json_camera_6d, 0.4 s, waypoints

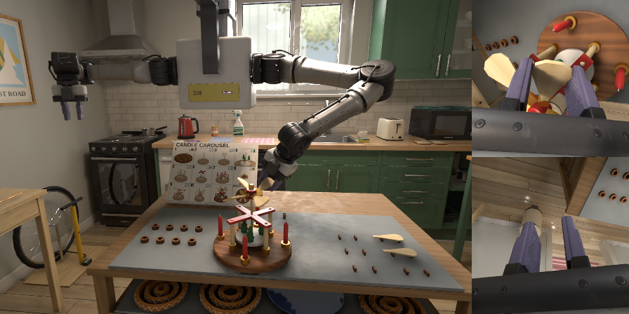R -559 -141 939, 2 97 22, 95 -8 30, 28. L 108 79 882, -36 76 54, 69 60 -40, 41. Base. Camera 1360, -1 -97 -23
{"right": {"position": [-0.559, -0.141, 0.939], "rotation": [-0.307, -0.209, 0.928, 0.952, -0.084, 0.296], "gripper": 0.028}, "left": {"position": [0.108, 0.079, 0.882], "rotation": [0.630, -0.230, 0.741, 0.690, 0.603, -0.400], "gripper": 0.041}, "base": [0.000, 0.000, 0.000]}

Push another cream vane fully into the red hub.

{"right": {"position": [-0.559, -0.140, 0.939], "rotation": [-0.307, -0.209, 0.928, 0.952, -0.084, 0.296], "gripper": 0.028}, "left": {"position": [0.109, 0.078, 0.884], "rotation": [0.631, -0.231, 0.741, 0.690, 0.603, -0.399], "gripper": 0.031}, "base": [0.000, 0.000, 0.000]}
